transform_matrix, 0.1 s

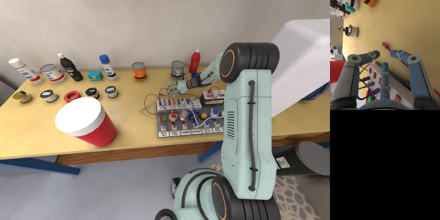R 609 120 65, 31 75 -59, -27 -53 -81, 28, tips 0 -22 147, 19 11 147, -19 11 147. Base. Head -5 55. Camera 41 204 639, 57 -5 -82, -9 -100 0
matrix: 0.914 -0.266 0.307 0.609 -0.405 -0.528 0.746 0.120 -0.036 -0.806 -0.590 0.065; gripper: 0.028; thumb: 0.000 -0.022 0.147; index: 0.019 0.011 0.147; middle: -0.019 0.011 0.147
base: 0.000 0.000 0.000
head: -0.086 0.958

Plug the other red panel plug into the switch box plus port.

matrix: 0.937 -0.222 0.270 0.609 -0.349 -0.573 0.742 0.120 -0.010 -0.789 -0.614 0.059; index: 0.020 0.011 0.147; middle: -0.020 0.011 0.147
